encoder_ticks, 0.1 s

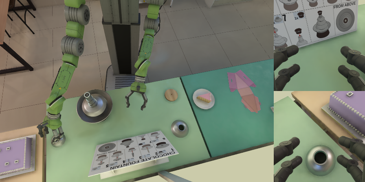R joints 12 15 32 35 153 46 -80, 722 -377 894, 64 -31 -71, -44 -90 0, 63, tips 19 -40 146, 18 39 146, -18 39 147, -18 -39 147. L joints -11 -36 41 89 10 -44 103, 541 112 939, 82 -15 -56, -17 -99 1, 69, tips 19 42 147, 18 -42 147, -18 -42 146, -18 42 146. Torso joints 808. Base. Camera 829 100 1820, -40 2 -92, -1 100 3
2184,2223,2415,2451,3784,2575,1139,63,19,-40,146,18,39,146,-18,39,147,-18,-39,147,1923,1637,2516,3059,2164,1550,3223,69,19,42,147,18,-42,147,-18,-42,146,-18,42,146,808,0,0,2048

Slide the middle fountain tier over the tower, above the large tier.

2184,2222,2415,2451,3783,2576,1139,63,19,-39,146,18,39,146,-18,38,147,-18,-39,147,1979,1671,2514,3023,2091,1535,3320,69,19,43,147,18,-42,147,-18,-42,146,-18,43,146,808,0,0,2048
